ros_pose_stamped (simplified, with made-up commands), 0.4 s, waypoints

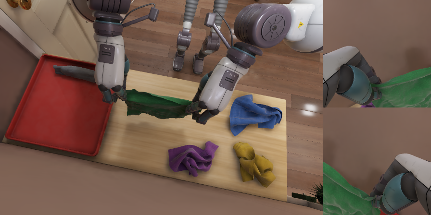R 810 -305 279, 19 3 -98, 98 -3 19, 0, tips 20 50 153, 30 62 155, 5 59 153. L 822 -96 281, 16 -28 -95, -98 11 -19, 0, tips 18 -52 153, 30 -63 155, 6 -63 154. Base. Camera 980 -177 765, -29 -1 -96, -14 99 3
right_pose: {position: {x: 0.8102, y: -0.3048, z: 0.2789}, orientation: {x: 0.714, y: 0.693, z: 0.079, w: 0.057}}
right_gripper: {position: 0.0000}
right_thumb: {thumb_x: 0.0199, thumb_y: 0.0501, thumb_z: 0.1528}
right_index: {index_x: 0.0297, index_y: 0.0620, index_z: 0.1547}
right_middle: {middle_x: 0.0054, middle_y: 0.0592, middle_z: 0.1533}
left_pose: {position: {x: 0.8216, y: -0.0959, z: 0.2806}, orientation: {x: 0.649, y: -0.743, z: 0.159, w: 0.032}}
left_gripper: {position: 0.0000}
left_thumb: {thumb_x: 0.0183, thumb_y: -0.0518, thumb_z: 0.1530}
left_index: {index_x: 0.0297, index_y: -0.0627, index_z: 0.1550}
left_middle: {middle_x: 0.0059, middle_y: -0.0626, middle_z: 0.1538}
base: {forward: 0.0000, left: 0.0000, turn_left: 0.000}

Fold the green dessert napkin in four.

right_pose: {position: {x: 0.8473, y: -0.3047, z: 0.2699}, orientation: {x: 0.714, y: 0.693, z: 0.081, w: 0.060}}
right_gripper: {position: 0.0005}
right_thumb: {thumb_x: 0.0255, thumb_y: 0.0842, thumb_z: 0.1370}
right_index: {index_x: 0.0283, index_y: 0.0373, index_z: 0.1428}
right_middle: {middle_x: 0.0068, middle_y: 0.0501, middle_z: 0.1482}
left_pose: {position: {x: 0.8587, y: -0.0972, z: 0.2707}, orientation: {x: 0.649, y: -0.743, z: 0.161, w: 0.031}}
left_gripper: {position: 0.0001}
left_thumb: {thumb_x: 0.0258, thumb_y: -0.0868, thumb_z: 0.1362}
left_index: {index_x: 0.0285, index_y: -0.0381, index_z: 0.1433}
left_middle: {middle_x: 0.0068, middle_y: -0.0522, middle_z: 0.1484}
